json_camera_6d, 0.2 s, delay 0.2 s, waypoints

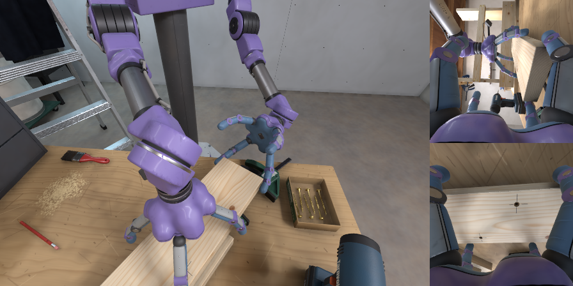R -64 217 462, 2 75 66, 100 -6 3, 195, tips 0 -128 167, 128 0 167, 0 127 167, -128 0 167. L 77 36 547, -63 50 -60, -57 22 79, 194, tips 0 113 177, 100 0 182, 0 -100 182, -113 -4 178. Camera 1281, -1 -72 -70
{"right": {"position": [-0.064, 0.217, 0.462], "rotation": [-0.067, -0.657, 0.751, 0.997, -0.063, 0.035], "gripper": 0.195, "thumb": [0.000, -0.128, 0.167], "index": [0.128, 0.000, 0.167], "middle": [0.000, 0.127, 0.167], "ring": [-0.128, 0.000, 0.167]}, "left": {"position": [0.077, 0.036, 0.547], "rotation": [-0.529, -0.835, -0.150, -0.574, 0.222, 0.788], "gripper": 0.194, "thumb": [0.000, 0.113, 0.177], "index": [0.100, 0.000, 0.182], "middle": [0.000, -0.100, 0.182], "ring": [-0.113, -0.004, 0.178]}}

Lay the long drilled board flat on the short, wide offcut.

{"right": {"position": [-0.064, 0.217, 0.461], "rotation": [-0.054, -0.655, 0.754, 0.998, -0.053, 0.026], "gripper": 0.195, "thumb": [0.000, -0.128, 0.167], "index": [0.127, 0.000, 0.167], "middle": [0.000, 0.127, 0.167], "ring": [-0.128, 0.000, 0.166]}, "left": {"position": [0.077, 0.030, 0.541], "rotation": [-0.518, -0.844, -0.142, -0.570, 0.217, 0.793], "gripper": 0.195, "thumb": [0.000, 0.117, 0.175], "index": [0.115, 0.000, 0.176], "middle": [0.000, -0.115, 0.176], "ring": [-0.119, 0.005, 0.173]}}
